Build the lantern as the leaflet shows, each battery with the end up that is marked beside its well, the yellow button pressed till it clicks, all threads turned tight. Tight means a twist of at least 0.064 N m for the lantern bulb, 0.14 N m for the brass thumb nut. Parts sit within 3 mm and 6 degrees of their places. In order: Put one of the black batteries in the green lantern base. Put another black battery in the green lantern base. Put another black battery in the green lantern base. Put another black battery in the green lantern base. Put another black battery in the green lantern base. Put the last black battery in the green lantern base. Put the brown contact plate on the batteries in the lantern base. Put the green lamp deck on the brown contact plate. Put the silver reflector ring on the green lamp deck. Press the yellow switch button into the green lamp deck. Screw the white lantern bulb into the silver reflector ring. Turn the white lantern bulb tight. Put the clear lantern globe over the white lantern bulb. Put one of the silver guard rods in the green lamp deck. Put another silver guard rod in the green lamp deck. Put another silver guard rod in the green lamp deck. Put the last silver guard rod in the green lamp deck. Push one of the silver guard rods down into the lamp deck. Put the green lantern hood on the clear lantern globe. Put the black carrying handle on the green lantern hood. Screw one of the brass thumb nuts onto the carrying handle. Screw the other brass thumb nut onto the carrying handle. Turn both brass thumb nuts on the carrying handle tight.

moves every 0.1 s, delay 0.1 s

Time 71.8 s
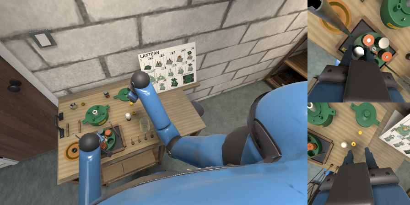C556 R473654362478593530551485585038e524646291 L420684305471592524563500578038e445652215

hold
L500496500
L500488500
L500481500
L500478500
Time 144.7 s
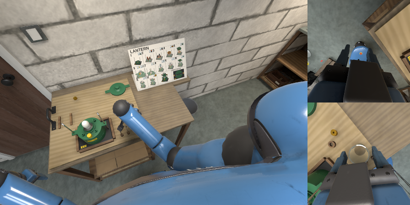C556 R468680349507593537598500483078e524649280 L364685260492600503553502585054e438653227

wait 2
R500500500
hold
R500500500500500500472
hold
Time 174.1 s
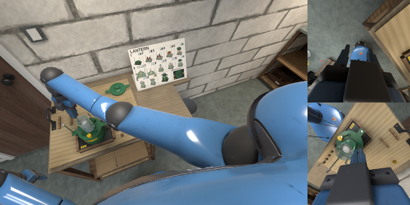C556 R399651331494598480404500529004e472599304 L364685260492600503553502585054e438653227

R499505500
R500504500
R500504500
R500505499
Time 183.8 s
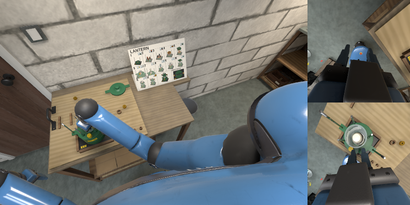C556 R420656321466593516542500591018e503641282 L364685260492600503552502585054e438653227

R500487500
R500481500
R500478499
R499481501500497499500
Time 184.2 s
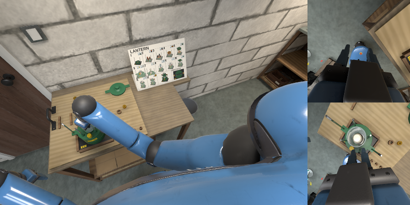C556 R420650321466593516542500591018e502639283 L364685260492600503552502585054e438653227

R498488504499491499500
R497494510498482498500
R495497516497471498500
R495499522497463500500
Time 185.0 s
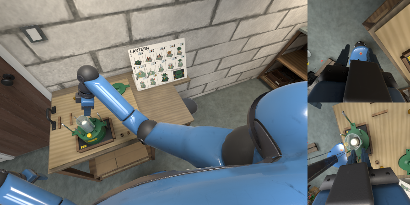C556 R416645335465591477455505589018e494625303 L364685260492600503553502585054e438653227

R496498505497468510500
R497499500498476509500
R498501499499485506500
R499502500500493503500
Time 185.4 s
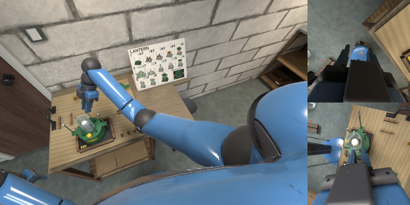C556 R415645336466585460425501566018e492620309 L364685260492600503553502585054e438653227

R500501500500498502500
hold
R501500500500500500500
R500500500
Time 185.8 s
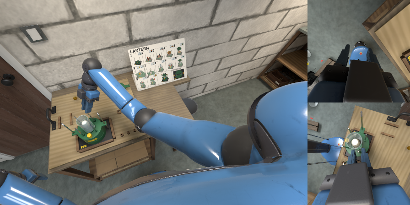C556 R415646336465585460424499565018e492620309 L364685260492600503552502585054e438653227

hold
R500502499502500499504
R502507499506500499500
R502512498507500499500
R501515499
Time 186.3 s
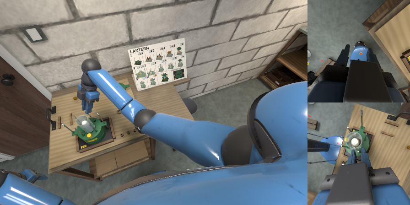C556 R415647336466587463424498564018e493621308 L364685260492600503553502585054e438653227

R500516499
R500514500
R500510500
R501505500
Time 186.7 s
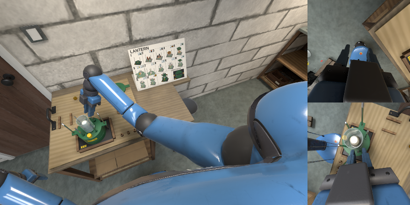C556 R415654336467588466424496564022e494623306 L364685260492600503553502585054e438653227

hold
hold
hold
R500499500500500500478
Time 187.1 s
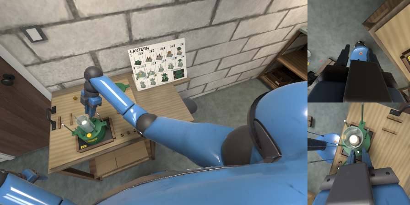C556 R415655336467588466424496564022e494624306 L364685260492600503553502585054e438653227

hold
hold
hold
hold
hold
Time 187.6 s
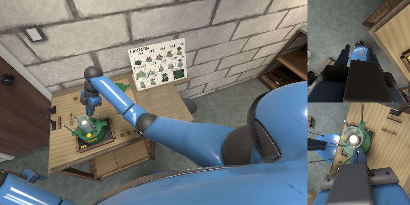C556 R415655336467588466424496564004e494624306 L364685260492600503553502585054e438653227

R500500500
hold
R500500501499500500500
R500499502497500500500
R501499503496500501500
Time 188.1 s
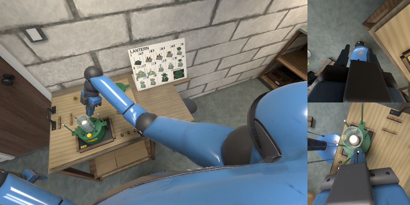C556 R415655336467587464424498564004e494623307 L364685260492600503553502585054e438653227

R501499503495500501500
R501499503
hold
R500499500500500500500
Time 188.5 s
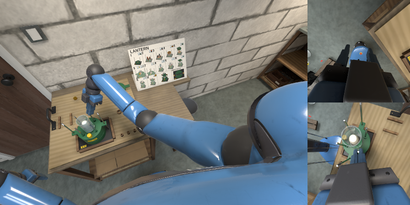C556 R415655337466585460423500564004e494622309 L364685260492600503553502585054e438653227

R500500500
hold
R500500500500500500522
hold
hold
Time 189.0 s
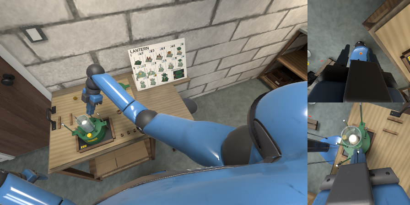C556 R415655337466585460423500564005e494622309 L364685260492600503553502585054e438653227

hold
hold
hold
R501495500
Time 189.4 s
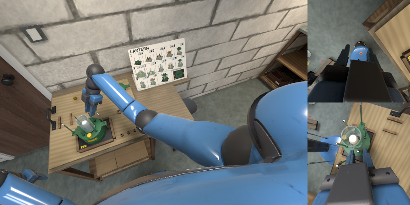C556 R415655337466585460423500564026e494622309 L364685260492600503553502585054e438653227

R501488500
R500481500
R500478499
R503485505500503498500
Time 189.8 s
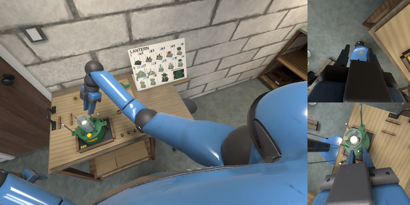C556 R416648337466585460424500564026e493620310 L364685260492600503552502585054e438653227

R508500516500509495500
R515516529500518492500
R521527541501527489500
R525532549503532489500
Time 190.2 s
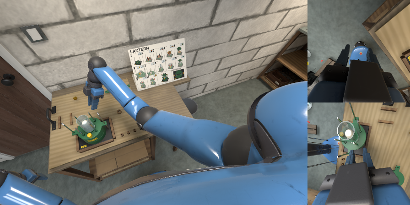C556 R422653349467589469443507582026e496620313 L364685260492600503553501585054e438653227

R525533553504534490500
R525534554504536493500
R524534554506538496500
R524534555507539499500
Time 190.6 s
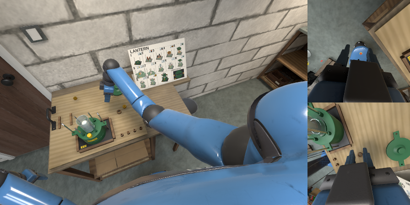C556 R431666370467594489487507599026e500622315 L364685260492600503553502585054e438653227

R524532556507539503500
R524529553507536507500
R522525548507533509500
R518518539506527509500
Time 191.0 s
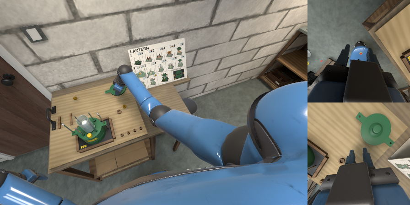C556 R441680393463591517542500591026e507625317 L364685260492600503553502585054e438653227

R513513527504518507500
R507508515503510504500
R502503506502505502500
R500500501
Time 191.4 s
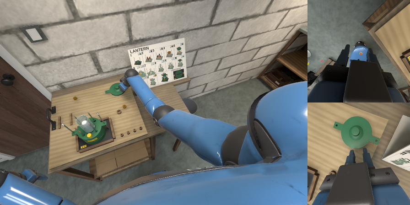C556 R446685403461587531562500578026e511626318 L364685260492600503553502585054e438653227

hold
hold
B502501500
B508505500
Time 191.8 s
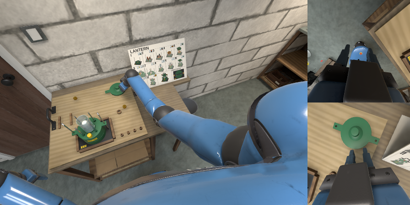C556 R446685403461587531563500578026e511627318 L364685260492600503553502585054e438653227

B516511500
B522517501
B526519501
B527519500
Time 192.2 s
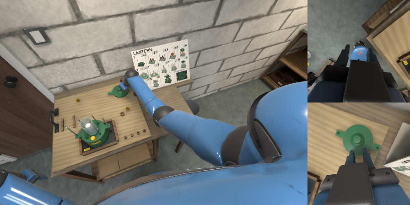C556 R446685403461587531563500578026e511627317 L364685260492600503553502585054e438653227

B524517500
B518513501
B510507501
hold
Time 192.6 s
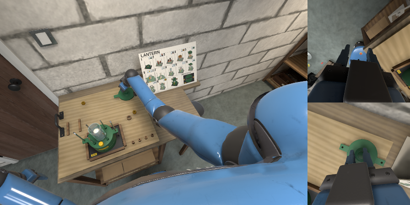C556 R447685403462587531563500578026e513627316 L365686259492600503552502585054e440653226

hold
hold
hold
hold
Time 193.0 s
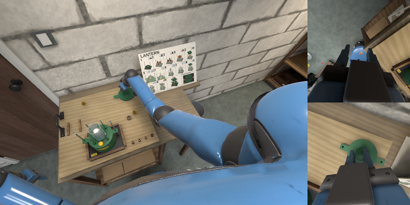C556 R446684404461587531563500578026e510627318 L364685260492600503553501585054e437653228

R499501501500500500524
hold
hold
hold
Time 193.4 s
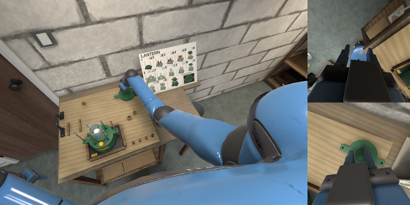C556 R446685403461587531563500578046e511627317 L364685260492600503552502585054e438653227

hold
hold
R500501500
R503505501
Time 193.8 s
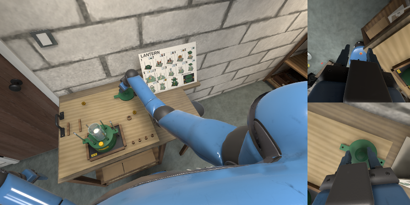C556 R446685403461587531563500578050e511627317 L364685260492600503553502585054e438653227

R507509501500501500500
R506511501
R502511500
R500510500
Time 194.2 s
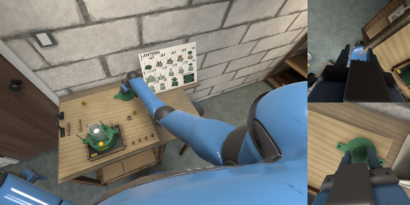C556 R448689404461587532563500577050e512627317 L364685260492600503553502585054e438653227

R500509500
R500505500
hold
hold
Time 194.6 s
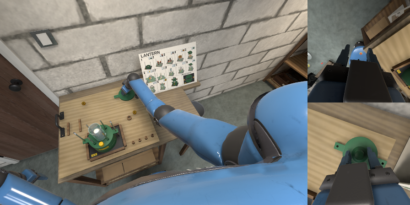C556 R448692404461587532563500577050e511626318 L364685260492600503552502585054e438653227

R500500500500500500473
R500500500
hold
hold
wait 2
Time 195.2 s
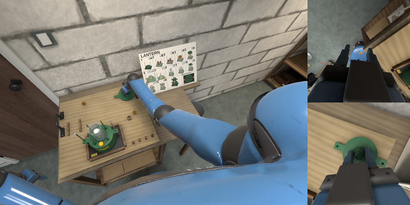C556 R448692404461587532563500577028e512626318 L364685260492600503553502585054e438653227

hold
hold
R500492499500500500494
R499480499500500501500
R497466493502500503500
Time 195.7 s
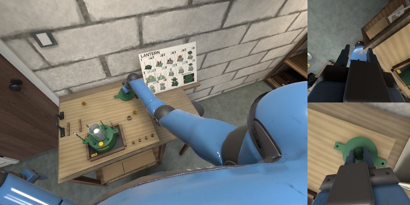C556 R448691404462587532563500577028e512627317 L364685260492600503552502585054e438653227

R493456485505500505500
R488452475507500508500
R483454464510500512500
R480460456513501514500
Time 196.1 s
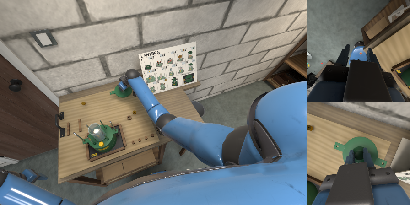C556 R445673398455581537563500577028e515634309 L364685260492600503552502585054e438653227

R477464451514501516500
R477465450513500515500
R479464450511499513500
R481462451508499509500
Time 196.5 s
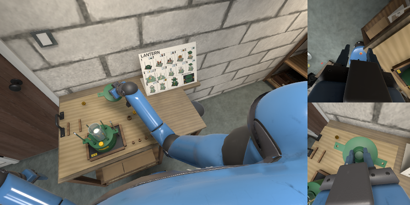C556 R436657377440561552565498576028e521646290 L364685260492600503552502585054e438653227

R484462451503500504500
R487464450498500498500
R491471446493500492500
R493478441489500488500
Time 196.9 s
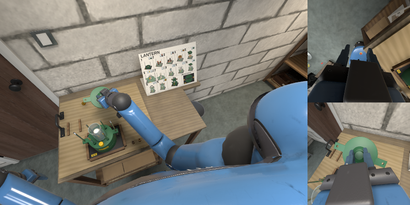C556 R429639353438556554565498576028e519648280 L364685260492600503552502585054e438653227

R495485438485499484500
R496490439484499483500
R498495445486500484500
R499502456488500486500
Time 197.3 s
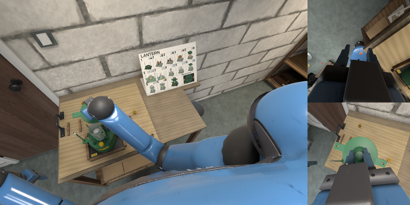C556 R427633329450576542564500577028e509644280 L364685260492600503552502585054e438653227

R499509473492500491500
R500511487496500496500
hold
R500502499
